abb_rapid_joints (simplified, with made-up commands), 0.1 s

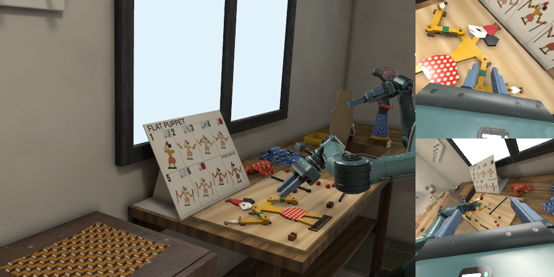R joints 30 63 25 141 -80 73 40, 348 -213 319, 68 67 -29, 55 -73 -40, 110. L joints 81 42 -87 118 -142 102 101, 510 213 54, 61 36 -71, 51 -86 0, 30. Torso joints 244. Base. Camera 194 1544 514, 39 -89 -22, -91 -41 4
T_ROB_R: MoveAbsJ [29.5,63.2,25.1,140.6,-79.8,72.6,40.2], v10, fine, tool0;
T_ROB_R: g_MoveTo 110.0;
T_ROB_L: MoveAbsJ [80.8,42.4,-87.0,118.1,-141.5,101.7,101.3], v10, fine, tool0;
T_ROB_L: g_MoveTo 29.8;
Set_torso [244.1];
Set_base [0.0,0.0,0.0];

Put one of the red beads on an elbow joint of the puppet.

T_ROB_L: MoveAbsJ [83.4,41.3,-84.8,120.2,-138.3,101.5,97.1], v200, fine, tool0;
T_ROB_L: g_MoveTo 32.2;
Set_base [-0.2,0.1,0.0];
